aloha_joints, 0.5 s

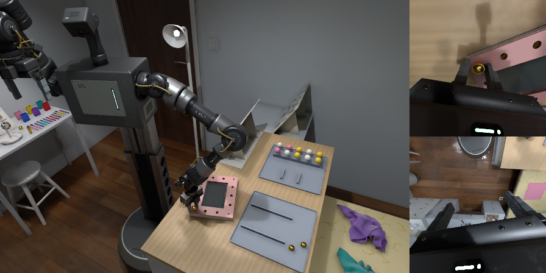R joints 164 4 -121 98 -52 69 -172, 384 -51 742, 0 0 -100, 0 100 0, 110. L joints 29 64 -95 114 -34 -42 173, 205 385 44, 0 -1 -100, -83 56 0, 34. Torso joints 915. Base. Camera 1014 683 1100, -78 -20 -59, -21 98 -6
[0.513, 1.124, -1.665, 1.982, -0.593, -0.738, 3.018, 0.30, 2.854, 0.074, -2.108, 1.711, -0.911, 1.209, -3.010, 1.00, 0.915, 0.000, 0.000, 0.000]

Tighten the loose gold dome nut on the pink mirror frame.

[0.453, 1.133, -1.582, 1.978, -0.616, -0.736, 3.013, 0.30, 2.855, 0.074, -2.106, 1.712, -0.912, 1.209, -3.008, 1.00, 0.915, 0.000, 0.000, 0.000]
